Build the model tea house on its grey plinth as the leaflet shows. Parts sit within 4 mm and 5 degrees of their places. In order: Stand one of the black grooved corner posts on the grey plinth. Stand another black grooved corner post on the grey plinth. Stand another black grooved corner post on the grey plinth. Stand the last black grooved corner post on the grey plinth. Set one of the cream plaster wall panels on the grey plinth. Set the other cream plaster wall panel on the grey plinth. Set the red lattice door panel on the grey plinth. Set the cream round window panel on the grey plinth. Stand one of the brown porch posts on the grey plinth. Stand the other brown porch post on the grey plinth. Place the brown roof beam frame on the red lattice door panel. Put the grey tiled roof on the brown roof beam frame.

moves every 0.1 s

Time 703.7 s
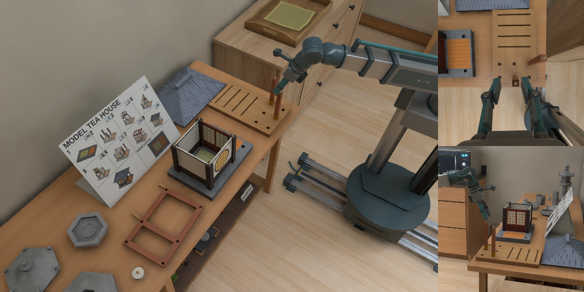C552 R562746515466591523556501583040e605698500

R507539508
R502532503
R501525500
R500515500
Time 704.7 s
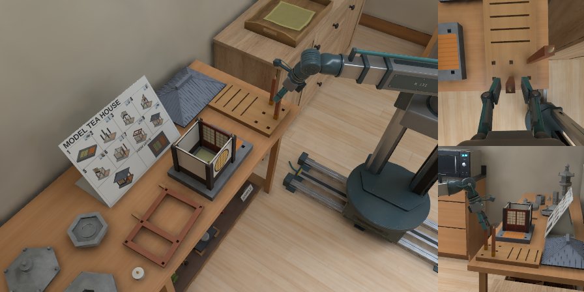C552 R563758516466591523558500582039e607709501

R500500500
hold
hold
R500500500
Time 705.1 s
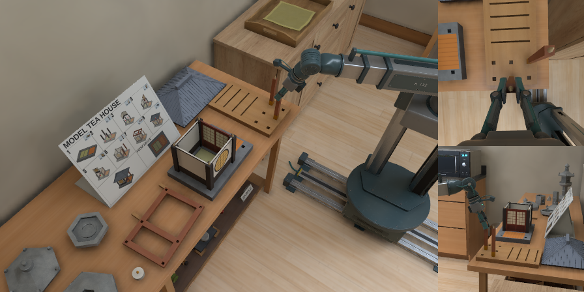C552 R563758516466591523558500582015e607709501

hold
hold
R500497500
R500492500
R500484500
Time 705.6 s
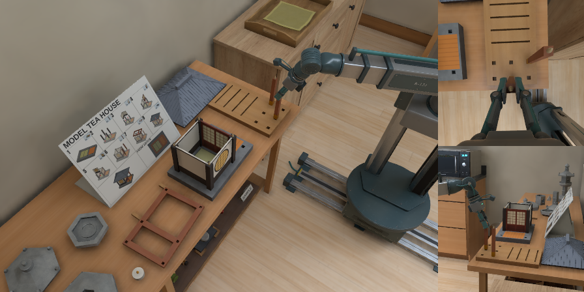C552 R563756516466591523558500582015e607708501

R500477500
R499471498
R496468496
R489472488
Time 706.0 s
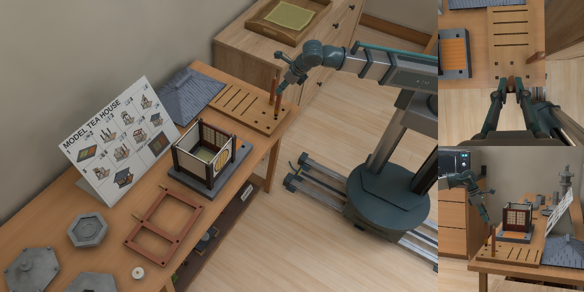C552 R562747515466591523558500582015e606701501

R479479478
R468488466
R460495457500499500500
R456500453
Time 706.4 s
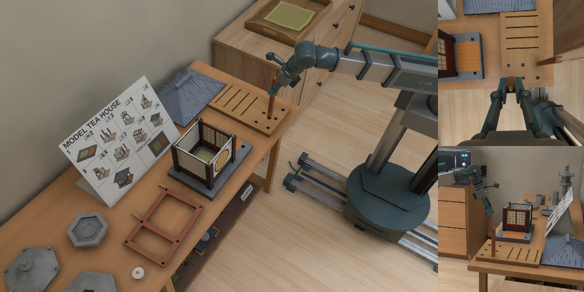C552 R552743505467591523557500582015e597696493

R455502451
R455503450500499500500
R455503450
R457503453500498500500
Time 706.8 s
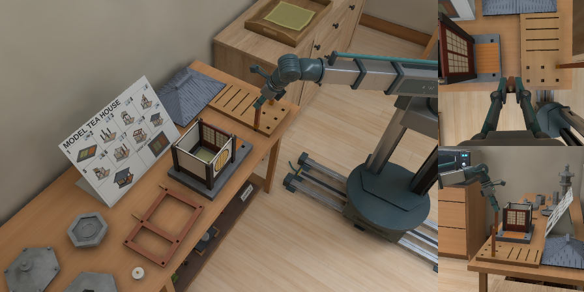C552 R537744489467591523557500582015e582696480

R461502457
R468501465
R477501475
R486501484
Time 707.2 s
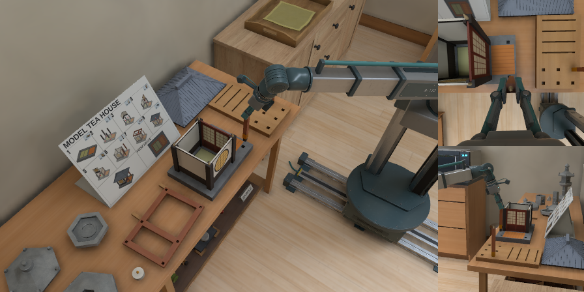C552 R526744478466591523556500583015e571696469

hold
hold
hold
hold
R500506501
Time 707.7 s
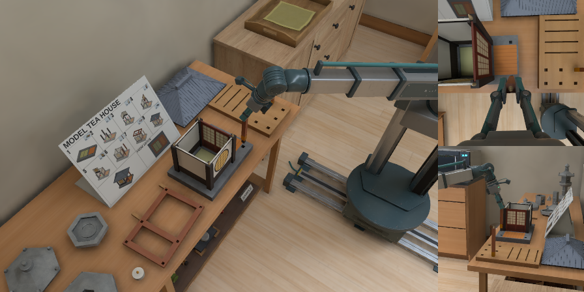C552 R525744476466591523556500583015e569697468

R499512501
R499517500
R500518500
R500516500
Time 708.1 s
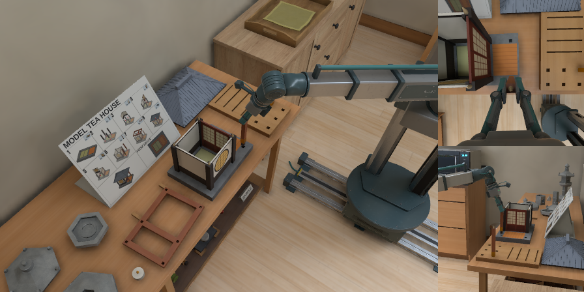C552 R525750476466591523556500583015e569700468

R501514500
R500513500
R500514500
R500514500
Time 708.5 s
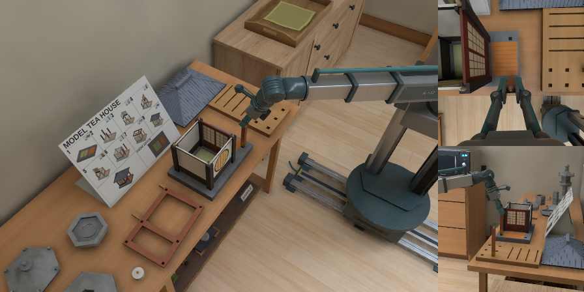C552 R525754476466591523556500583015e569705468

R500513500
hold
R500504500
hold
hold
R500502500500500500525
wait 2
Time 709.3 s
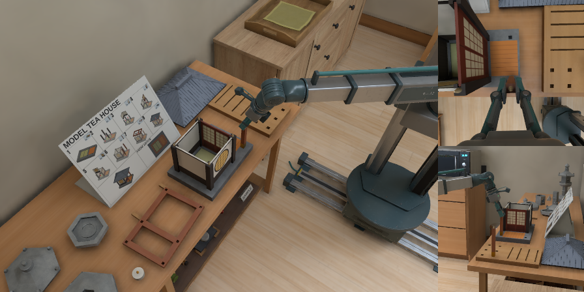C552 R525757476466591523556500583015e569707468

hold
hold
hold
hold
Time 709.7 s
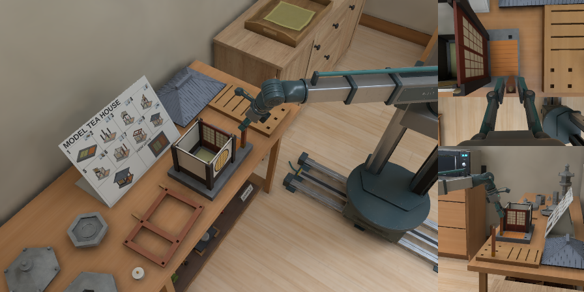C552 R525757476466591523556500583032e569708468

hold
hold
hold
hold
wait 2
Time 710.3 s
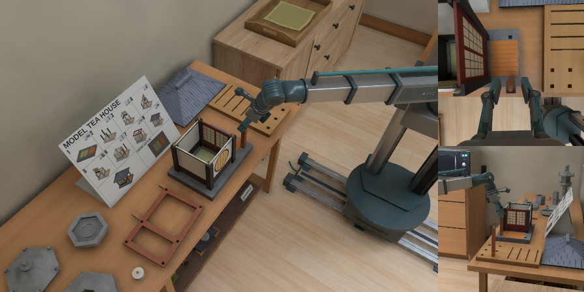C552 R525757476466591523556500583040e569708468

R500494500
R500486500
R500472501
R501462503
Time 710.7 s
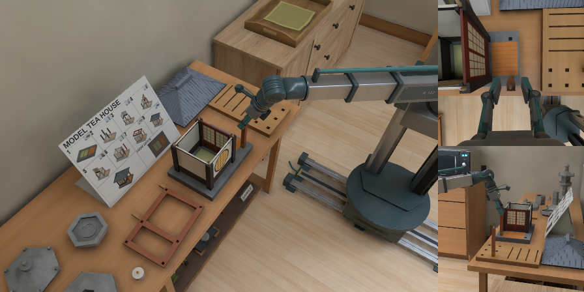C552 R525752477466591523556500583040e569704468

R507457513
R514461525
R523469541500501500500
R529478552
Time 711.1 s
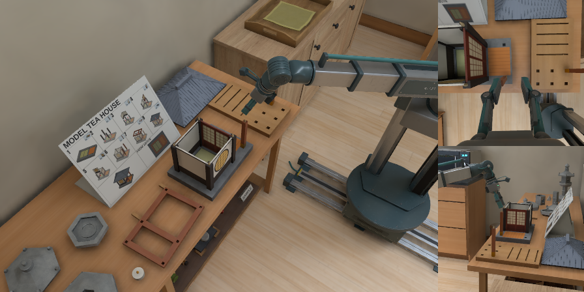C552 R530739485466591523556500583040e573693473

R533488560
R534494563500501500500
R534498564
R534500563
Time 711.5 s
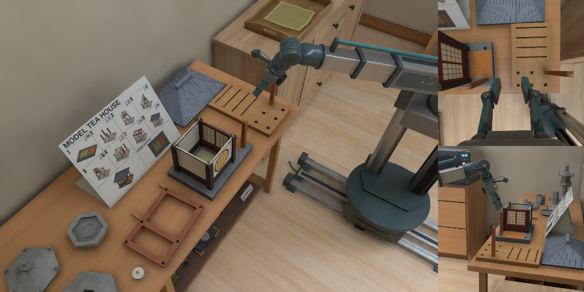C552 R542737506466591523557501582040e584691491

R535501563
R535504563501501500500
R534509562
R532516559
